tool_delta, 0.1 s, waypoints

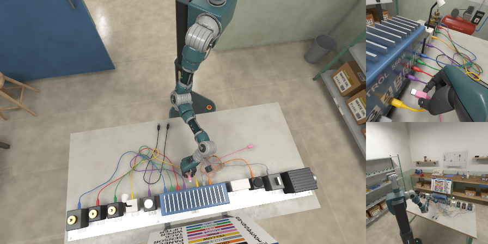R 41 1086 136, 8 91 -40, -98 1 -17, 5, tips 17 32 125, 16 58 125, 7 45 62, -10 43 56, -22 42 51. Base. Camera 1142, 1 92 39, 100 -1 0

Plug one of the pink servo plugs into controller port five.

R524499511497501504495t500511498i501491497r499500500l501499501 B500500500
